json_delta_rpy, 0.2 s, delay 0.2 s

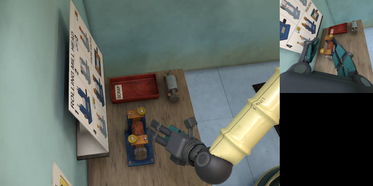R 684 -396 312, 12 -81 -57, -73 32 -61, 56. Camera 898 -49 1143, -22 -51 -84, -89 45 -4

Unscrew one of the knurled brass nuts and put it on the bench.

{"arm": {"position": {"x": 8.3, "y": -17.0, "z": -5.5}, "rotation": {"roll": 7.0, "pitch": -9.1, "yaw": -11.1}}}
